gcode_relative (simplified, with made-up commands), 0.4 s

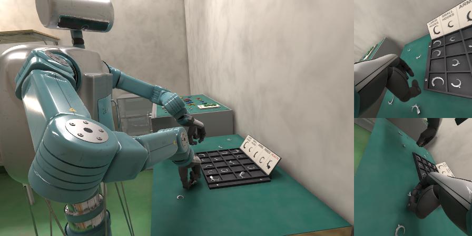R 412 -166 -4, 0 0 -100, 61 79 0, 0, tips 18 38 106, 19 53 107, 7 43 67. L 481 78 43, 1 0 -100, -76 -65 0, 5, tips 18 -32 106, 18 -62 108, 6 -43 74. Base. Camera 338 -770 372, 7 97 -23, 99 -9 -8

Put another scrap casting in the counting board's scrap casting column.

T1 G91 G1 X3.4 Y-2.5 Z17.0 A0.0 B0.0 C0.0 S0.5
T1 M100 (middle) 0.0 0.0 -1.9
T2 G91 G1 X-49.8 Y71.5 Z-2.8 A-0.4 B0.2 C12.5 S5.2
